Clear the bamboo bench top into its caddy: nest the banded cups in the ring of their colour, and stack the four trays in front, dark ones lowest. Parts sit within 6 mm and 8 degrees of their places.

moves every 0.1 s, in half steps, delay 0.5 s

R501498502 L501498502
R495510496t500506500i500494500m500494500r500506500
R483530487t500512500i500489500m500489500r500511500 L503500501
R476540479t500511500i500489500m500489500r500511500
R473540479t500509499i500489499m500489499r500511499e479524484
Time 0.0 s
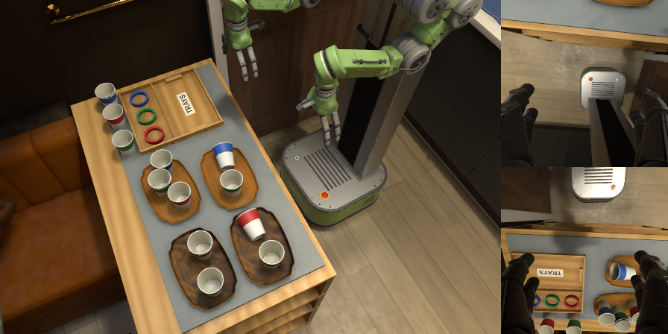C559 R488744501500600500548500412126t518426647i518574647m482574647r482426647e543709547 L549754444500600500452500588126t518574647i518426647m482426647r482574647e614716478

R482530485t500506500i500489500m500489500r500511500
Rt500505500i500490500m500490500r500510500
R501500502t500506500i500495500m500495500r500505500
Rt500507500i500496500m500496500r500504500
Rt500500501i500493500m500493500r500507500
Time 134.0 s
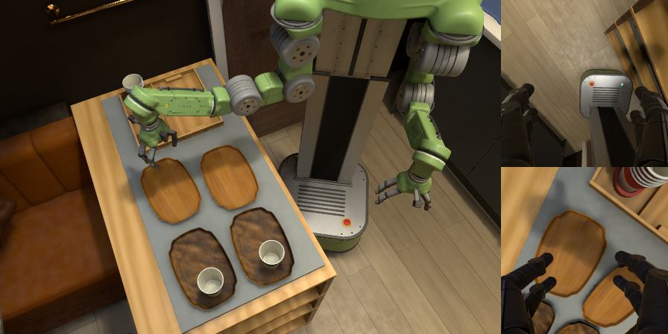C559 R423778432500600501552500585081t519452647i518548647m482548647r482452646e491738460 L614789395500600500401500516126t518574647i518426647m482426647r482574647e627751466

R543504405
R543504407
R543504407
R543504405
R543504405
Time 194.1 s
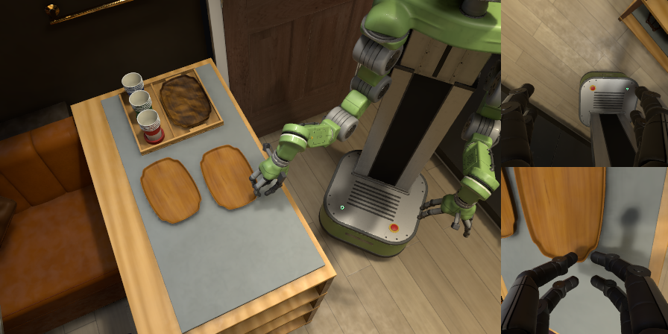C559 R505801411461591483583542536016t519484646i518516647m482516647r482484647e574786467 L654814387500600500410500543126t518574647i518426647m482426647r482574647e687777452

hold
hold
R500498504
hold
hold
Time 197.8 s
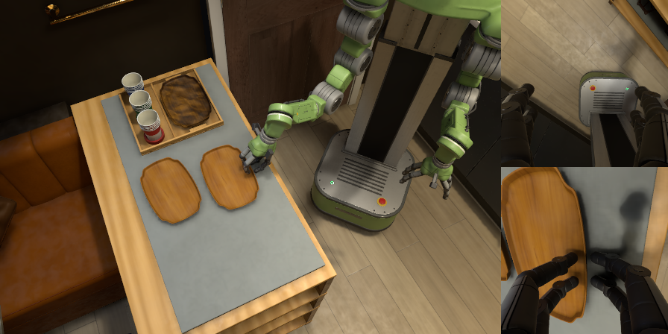C559 R495810440461591483583542536016t519484646i518516647m482515647r482484647e566790500 L646813421500600500410500543126t518574647i518426647m482426647r482574647e678777486

Rt500504500i500496500m500496500r500505500
Rt500504500i500496500m500496500r500505500
Rt500504500m500496500r500505500
Rt500504500i500496500m500496500r500505500
Rt500504500i500496500m500501500r500505500
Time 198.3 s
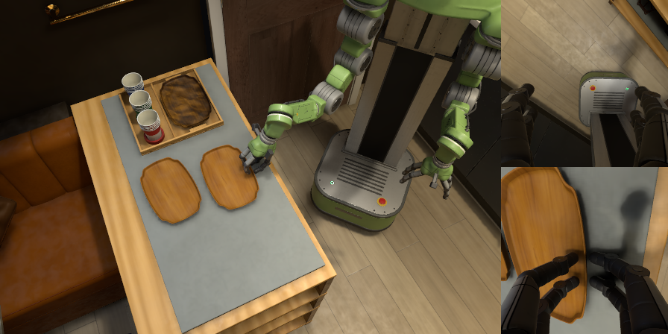C559 R495810440461591483583542536012t519486646i518514646m482513646r482486647e566790500 L646813421500600500410500543126t518574647i518426647m482426647r482574647e678777486

Rt500504498i500494497m500493497r500508496
Rt500514492i500479488m500478488r500523487
Rt500523486i500466477m500465477r500534476
Rt500525484i500463474m500462473r500537473
hold
hold
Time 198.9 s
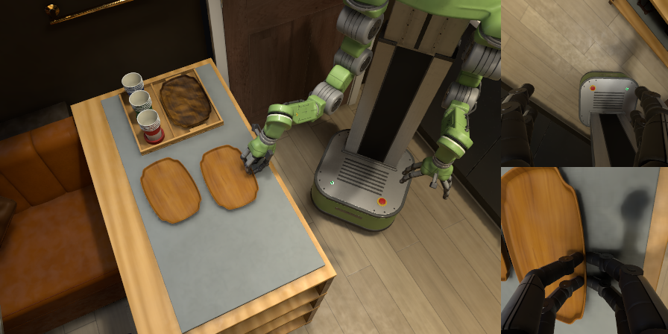C559 R495811440461591483583542536000t519493647i518509647m482509647r482492648e566790500 L646813421500600500410500543126t518574647i518426647m482426647r482574647e678777486

R501480502t500523485i500464474
R501458502
R499434505
R495418515
R479426543499498503500
R466446572498498504500t500525484i500466476m500465475
R457468588498500504500
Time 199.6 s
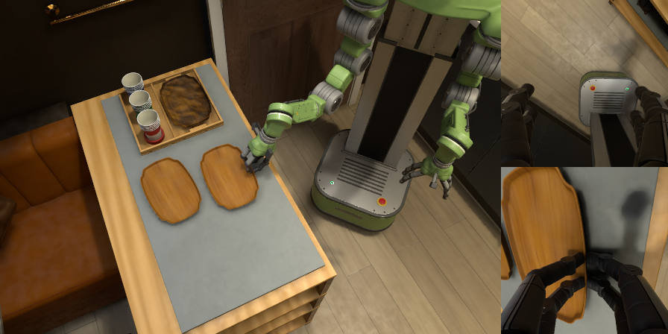C559 R495808440461591483583542536000t518495645i518507645m482507646r482495645e565789500 L646813421500600500410500543126t518574647i518426647m482426647r482574647e678777487

R453480593499500505500
R454490595
R455492592500500504500
R455494592499500505500
R454494595499500505500i500466477m500465477r500537473
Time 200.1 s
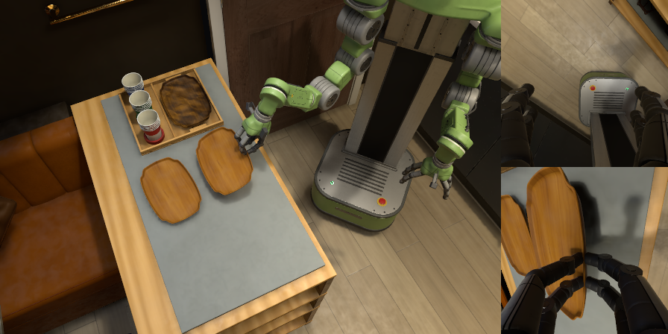C559 R489791451460590482582544536000t518494645i518506644m482506645r482494646e561782500 L646813421500600500410500543126t518574647i518426647m482426647r482574647e678777487

R454494595499500505500
R455494592
R455496592499500505500
R456494594
R456494594499500505500
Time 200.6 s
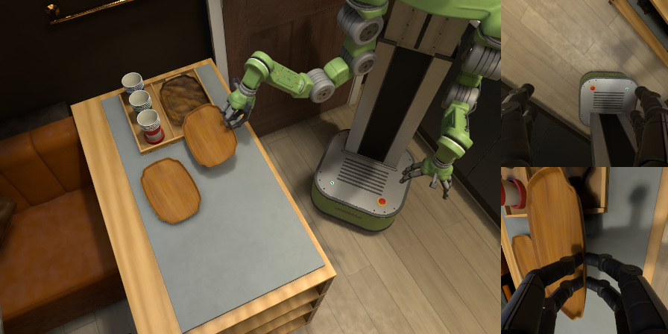C559 R476790476458588480581547536000t518494645i518506644m482506645r482494646e558783509 L646813421500600500410500543126t518574647i518426647m482426647r482574647e678777486

R456494594
R455494592499500505500
R459492587
R467492570500502504500
R478494550500502504500
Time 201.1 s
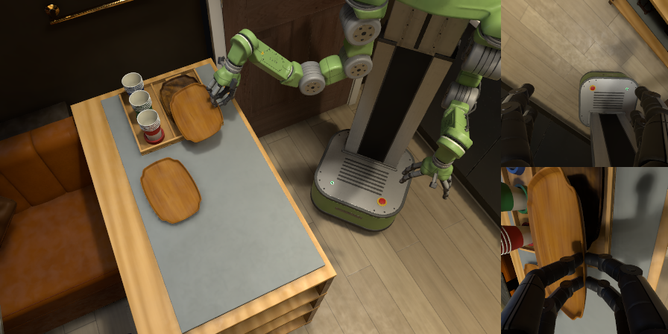C559 R462789501455587479579550536000t518494645i518506644m482506645r482494646e552782518 L646813422500600500410500543126t518574647i518426647m482426647r482574647e678777486

R490496527
R500496507499500503500
hold
hold
hold
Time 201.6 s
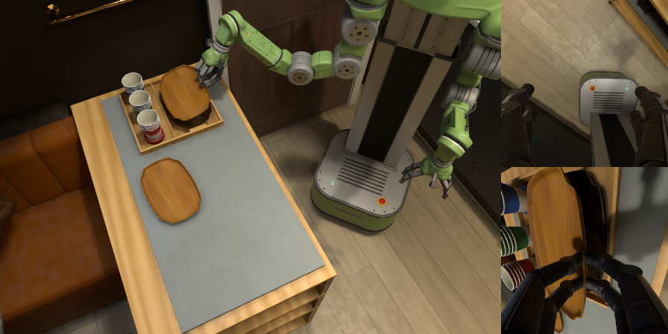C559 R451788523453585478578552535000t518494645i518506644m482506645r482494646e543779527 L646813422500600500410500543126t518574647i518426647m482426647r482574647e678777486

Rt500525483i500467478m500466477r500538472
hold
hold
hold
R502514499502500496500
R502532499505498492500
